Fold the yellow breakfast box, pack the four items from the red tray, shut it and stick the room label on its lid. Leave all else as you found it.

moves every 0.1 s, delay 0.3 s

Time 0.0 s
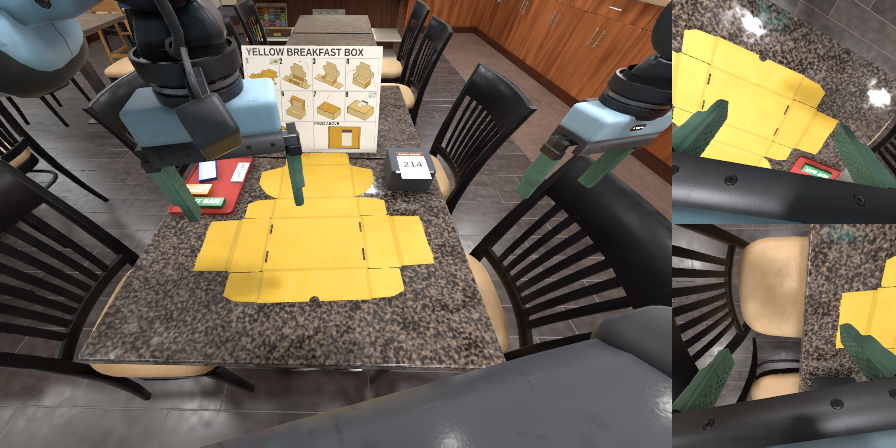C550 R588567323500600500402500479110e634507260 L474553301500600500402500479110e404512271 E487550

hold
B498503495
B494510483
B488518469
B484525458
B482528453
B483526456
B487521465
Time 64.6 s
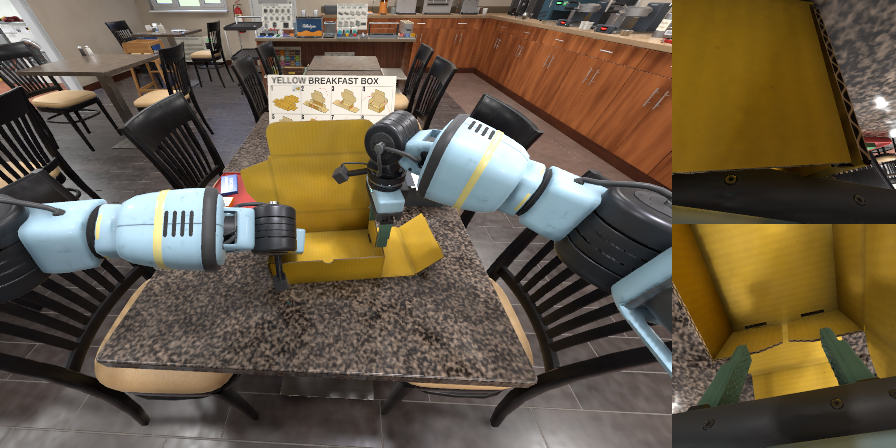C544 R524598346500600500493500600072e581550295 L465611347479580556403479494023e406549292 E500544

L492517501501499501506
L495513501502499498500
L497508502503500496500
L499504502503500494500
L501502502503500491500
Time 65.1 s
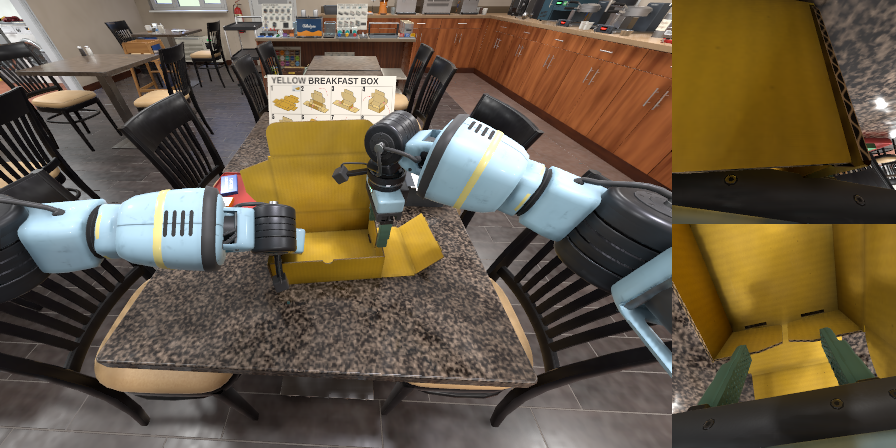C544 R524598345500600500493500600072e581550295 L465611347479581555402480493028e405549292 E500544

L501501502504501489500
L500505502503501491500
L499509502502501495500
L498509502501501498500
L498509501
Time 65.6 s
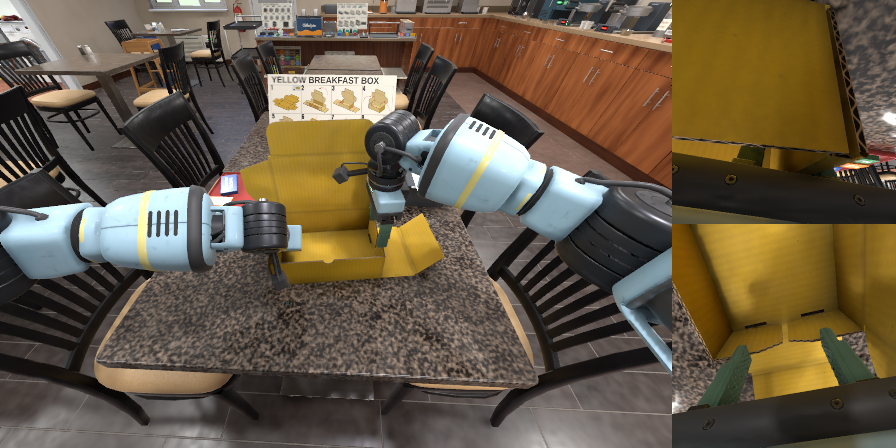C544 R524598345500600500493500600072e581550294 L466610347491581557400495492028e400551289 E500544

hold
hold
R501494495500500500462
R504482489
R514477484500497501500
R524481482501492502500 L497508502
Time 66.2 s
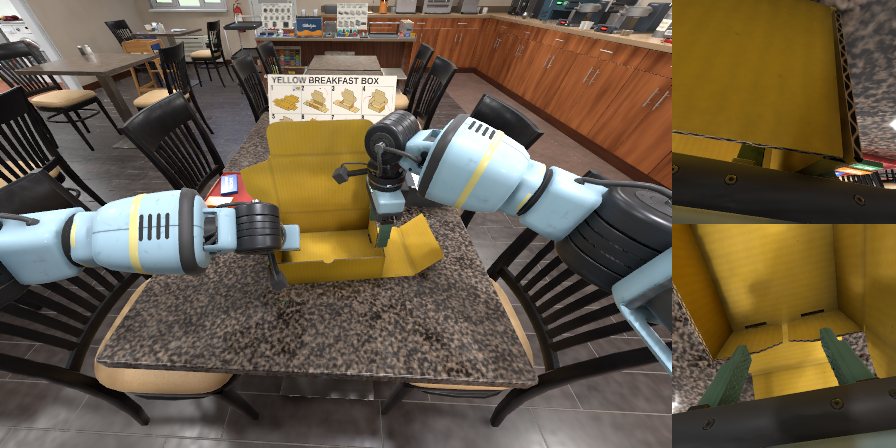C544 R524598345500600500493500600072e582550294 L467611347493582557400497492028e400552289 E500544

R524489487502480503500
R517495492504468505500
R512499495505461506500
R513500497505458507500
R517502502505458507500
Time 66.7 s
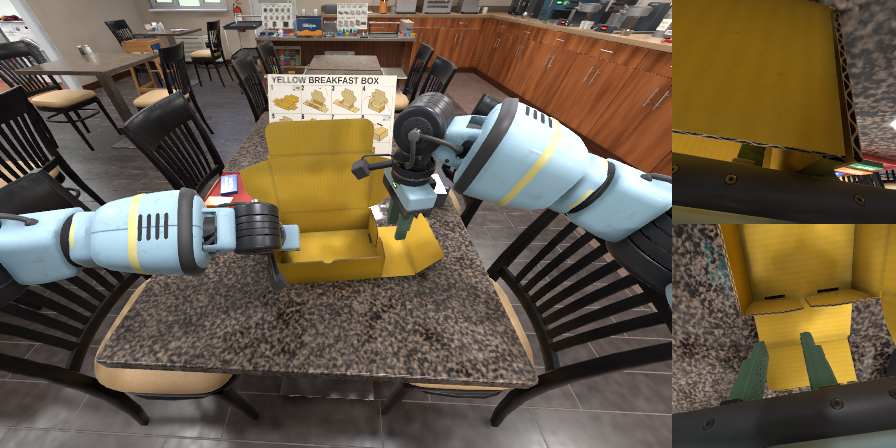C544 R533589337496600503471496596034e597548289 L467611347494582557400497492028e399552289 E500544

R522505506505459506500
R532510514504462505500
R542515520504465504500
R547517525504467504500
R546519525503469504500
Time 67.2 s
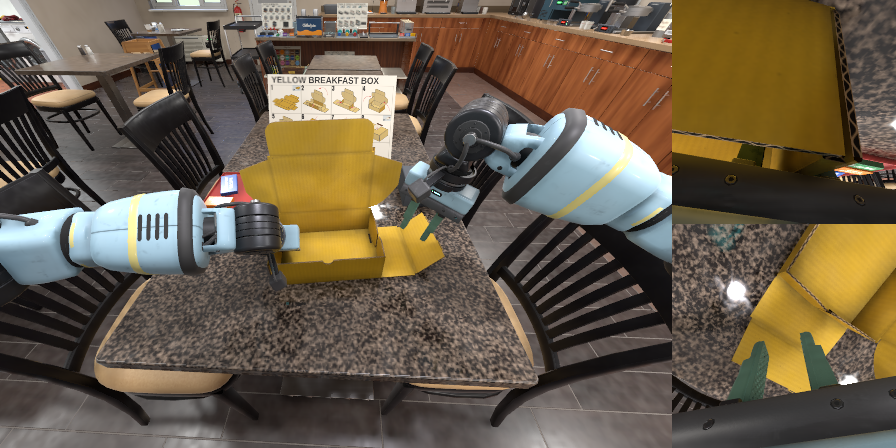C544 R543590337480598505414480547034e610551282 L467611347494582557400498492028e400552289 E500544

R534525519503477503500
R519531511502486502500
R507536506501493502500
R500536502500498502500
R498523500500500501500
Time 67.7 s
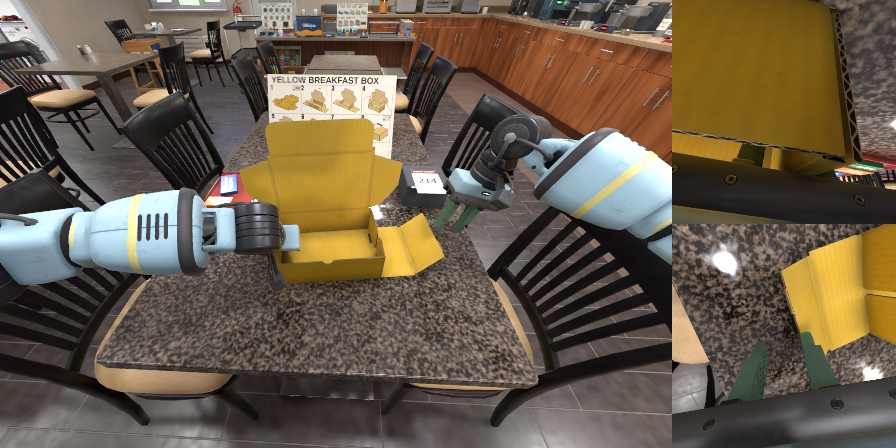C544 R565601348471596499404471497034e612557279 L467611347494582557400497492028e400552289 E500544

hold
hold
hold
R479501501
R460501501500500501500
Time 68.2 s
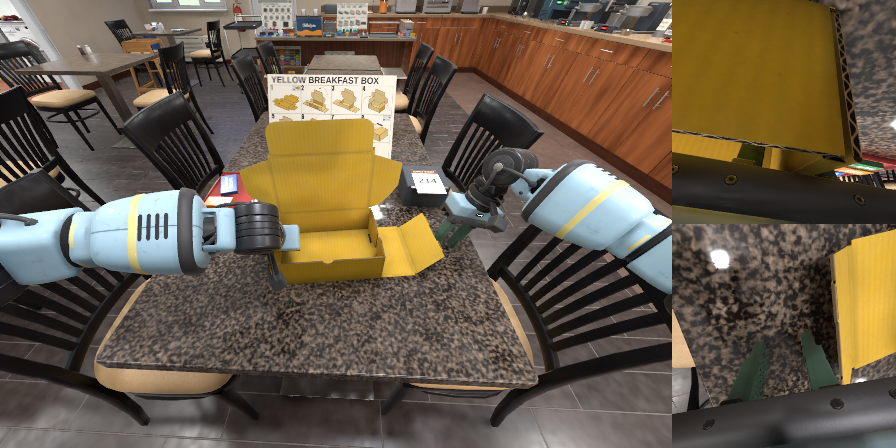C544 R566612348469595498405469493034e612561278 L467611347494582557400497492028e400552289 E500544

R463500500500499504500
R477497499499500508500
R484490499498500515500
R484483500498500520500
R480480499498500519500
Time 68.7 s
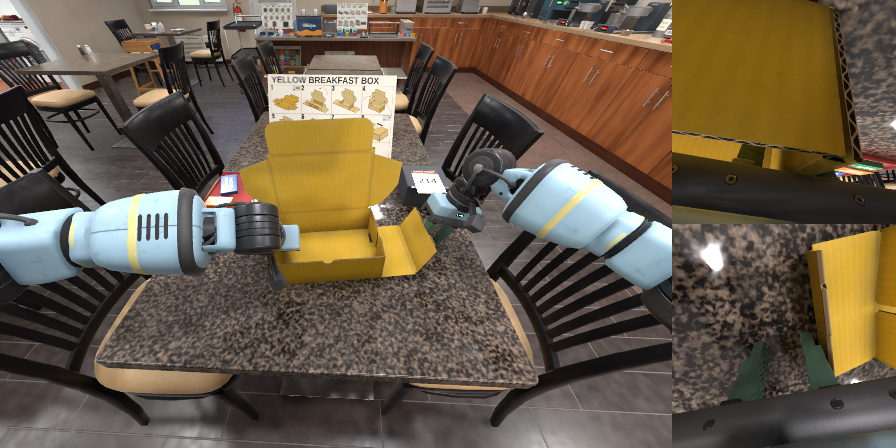C544 R553612348465594498406465493034e608563281 L467611347494582557400498493028e400552289 E500544

R476479499499500515500
R473481498499499510500e496499503
R471483498499499506500e494496505
R469485498500500503500
R468489498
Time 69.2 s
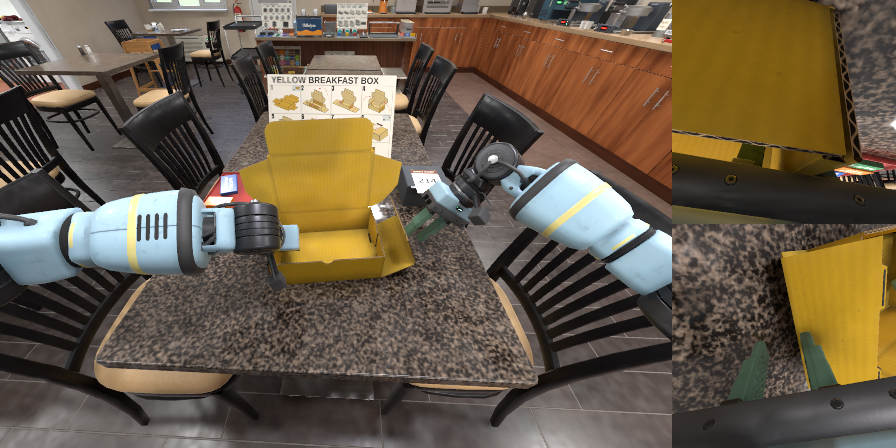C544 R543602348439579496421439495034e608565280 L467611347494582557400498493028e399552289 E500544

R469494499
R471500499
R478505499500500499500
R486508500501500495500
R492512502506503486500
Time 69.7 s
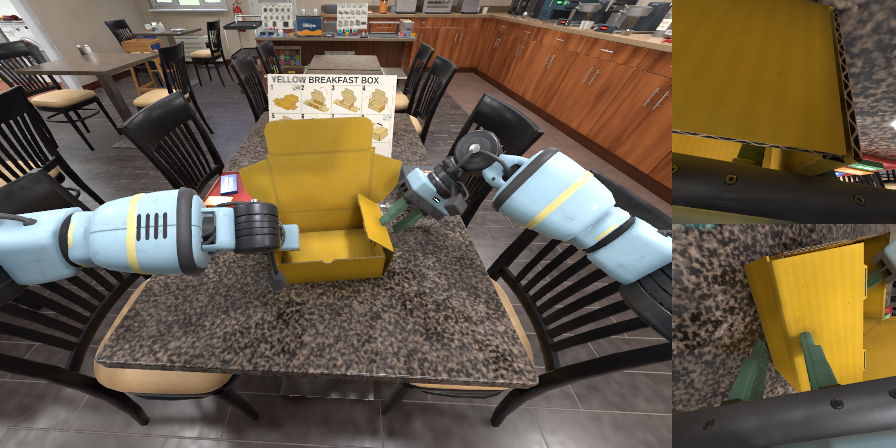C544 R527595346436577496423436494034e601564285 L467610347494582557400498493028e400551289 E500544

R495513505511506479500
R497512506513506479500
R497512506514505483497
R498511506514505486508
R497511506513504487500
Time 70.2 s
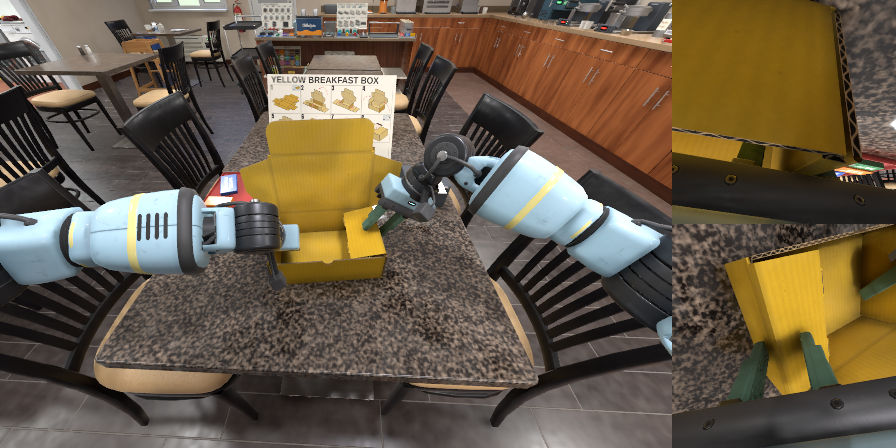C544 R521599347455589508411456493035e598559288 L467610347494582557400497492028e400552289 E500544

R498510506513503487500
R499510506513502488500
R500510507514502489500
R501509507514502489500
R503511507515501492500
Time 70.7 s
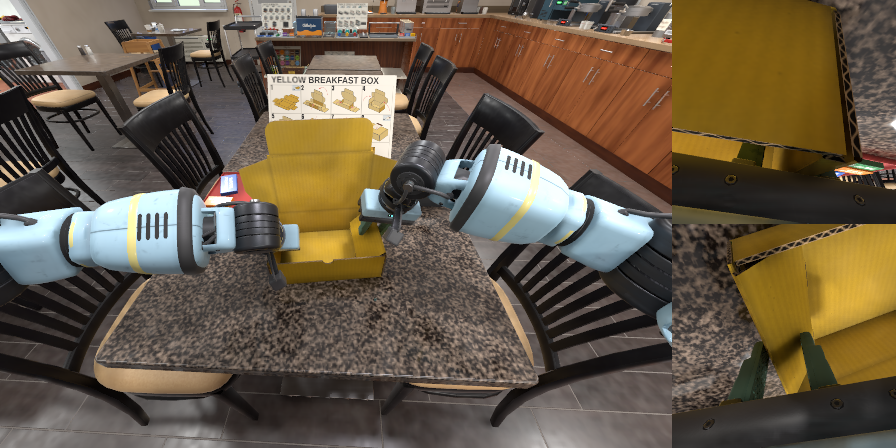C544 R521603349482593533402483492033e595556290 L467610347494582557400497492028e400551289 E500544

R506511507515501495500
R506508505509500498500
hold
hold
hold
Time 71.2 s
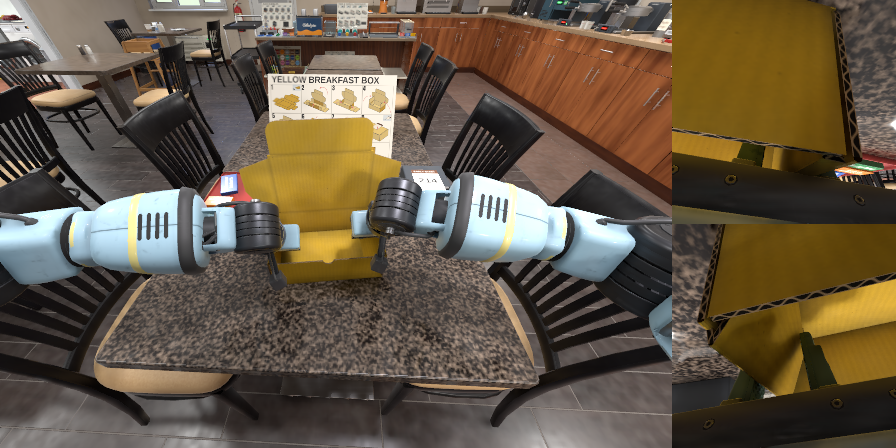C544 R522608352495582557400500492033e594558289 L467610347494582557400497492028e400551289 E500544

hold
hold
R503506504500501497487
R504509505500501494500
R505511504500501493500 L498510501
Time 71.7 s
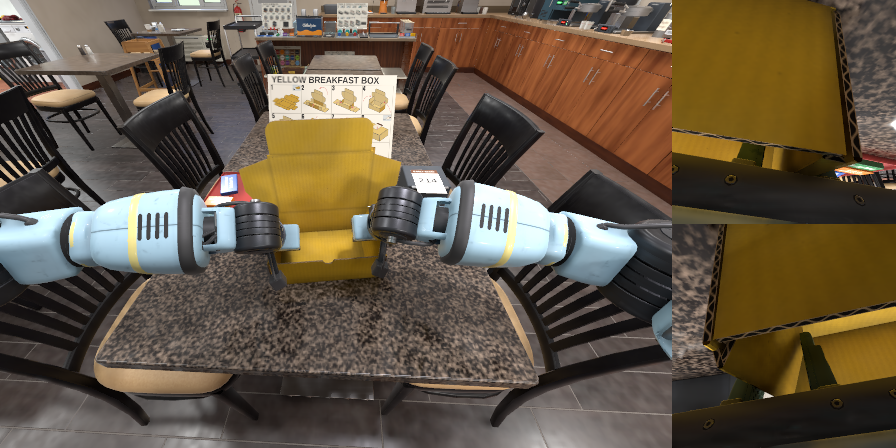C544 R522608352495582557400499492033e595558289 L467610347494582557400497492028e400551289 E500544

R505512504500501493500 L498512501e499502499
R506511503500501491500
R508510503500501489500
R508509503500501487500
R509509503500501488500
